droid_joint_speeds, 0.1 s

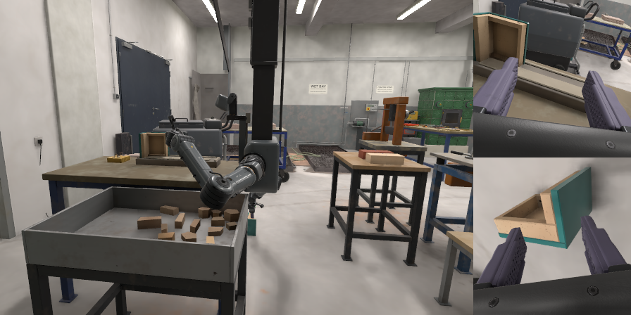R joints -33 30 39 63 -20 -38 -3, 65 -771 221, -3 -47 -88, 6 88 -47, 62. L joints 72 75 -41 126 -21 28 -73, 429 135 1003, 27 -96 0, -96 -27 1, 72. Torso joints 18. Base. Camera -9 1448 1141, 10 -98 -18, -99 -10 1

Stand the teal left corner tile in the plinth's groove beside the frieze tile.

[0.31, 0.18, -0.19, -0.71, 0.15, 0.38, -0.17, 0.34, 0.01, -0.02, -0.01, -0.01, -0.01, -0.01, -0.01, 0.23, -0.001, 0.000, 0.000, 0.00]
